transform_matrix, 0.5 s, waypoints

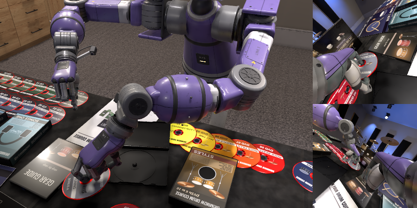R 557 -238 137, 35 31 -88, 79 42 46, 0, tips 21 44 80, 17 47 124, 6 44 74, -10 40 66. L 684 -76 53, 0 0 -100, -84 54 0, 29, tips 16 -17 107, 16 -77 108, 7 -44 63, -11 -43 56. Camera 1038 244 585, -75 -34 -57, -41 91 0
right matrix: -0.510 0.785 0.351 0.557 0.855 0.418 0.308 -0.238 0.095 0.457 -0.884 0.137; gripper: 0.000; thumb: 0.021 0.044 0.080; index: 0.017 0.047 0.124; middle: 0.006 0.044 0.074; ring: -0.010 0.040 0.066
left matrix: -0.537 -0.844 0.002 0.684 -0.844 0.537 0.001 -0.076 -0.002 -0.001 -1.000 0.053; gripper: 0.029; thumb: 0.016 -0.017 0.107; index: 0.016 -0.077 0.108; middle: 0.007 -0.044 0.063; ring: -0.011 -0.043 0.056

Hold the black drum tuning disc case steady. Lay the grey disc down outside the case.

right matrix: -0.510 0.787 0.348 0.549 0.855 0.419 0.306 -0.249 0.095 0.453 -0.886 0.144; index: 0.017 0.048 0.124
left matrix: -0.475 -0.880 0.019 0.707 -0.880 0.475 -0.007 -0.085 -0.002 -0.020 -1.000 0.031; gripper: 0.014; thumb: 0.017 -0.021 0.106; index: 0.016 -0.073 0.107; middle: 0.007 -0.044 0.064
